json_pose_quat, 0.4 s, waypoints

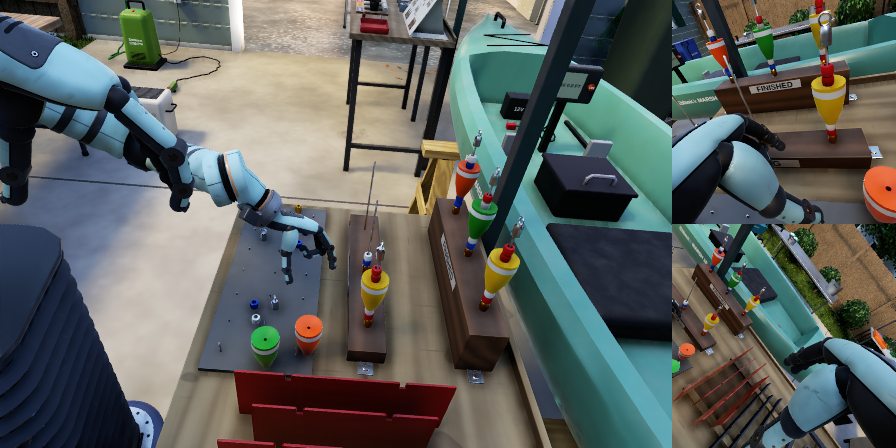R 407 -229 446, 0 0 -100, 100 0 0, 81, tips 13 -10 103, 18 89 104, 3 90 105. L 582 30 98, 18 -47 -87, -94 -35 0, 46, tips 13 1 105, 13 -78 105, 5 -37 62. Base. Camera 515 -477 616, 15 76 -63, 99 -14 7
{"right": {"position": [0.407, -0.229, 0.446], "rotation": [0.002, -0.707, -0.708, 0.000], "gripper": 0.081, "thumb": [0.013, -0.010, 0.103], "index": [0.018, 0.089, 0.104], "middle": [0.003, 0.090, 0.105]}, "left": {"position": [0.582, 0.030, 0.098], "rotation": [0.148, 0.792, -0.552, 0.214], "gripper": 0.046, "thumb": [0.013, 0.001, 0.105], "index": [0.013, -0.078, 0.105], "middle": [0.005, -0.037, 0.062]}, "base": [0.000, 0.000, 0.000]}

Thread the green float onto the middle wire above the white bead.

{"right": {"rotation": [0.001, -0.707, -0.708, 0.000]}, "left": {"position": [0.498, -0.056, 0.094], "rotation": [0.150, 0.792, -0.553, 0.211]}}
